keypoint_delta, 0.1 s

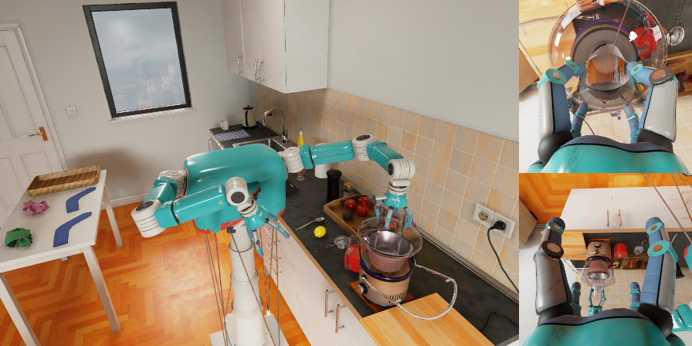R -9 652 887, 41 90 14, 37 -31 88, 126, tips 0 -73 123, 72 0 123, 0 72 123, -72 0 123. L 443 685 986, -2 100 5, -81 -4 59, 81, tips 0 46 123, 43 0 123, 0 -49 123, -52 0 123. Base. Camera 1046, -2 43 90, 100 6 0

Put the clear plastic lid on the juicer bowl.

R500500500 L500500497513499493489499511t500472493i457500482m500544485r546500488 B500500500
